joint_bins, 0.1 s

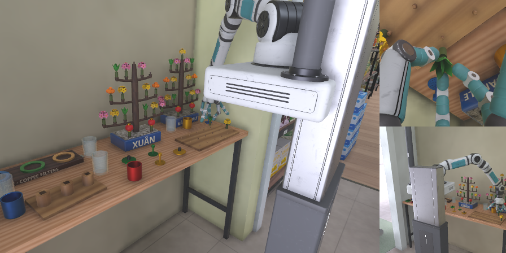R joints 42 70 72 0 37 -34, 525 -417 70, 0 0 -100, 99 -14 0, 27, tips 0 -21 146, 111 -36 131, 13 17 146, -13 18 146, -109 -35 133. Torso joints 848. Base. Camera -183 727 500, 56 -75 -34, -79 -61 5

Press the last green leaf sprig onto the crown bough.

124 119 136 128 129 132 13 128 130 127 127 128 129 128 128 128 129 127 127 130 129 130 128 128 128 128
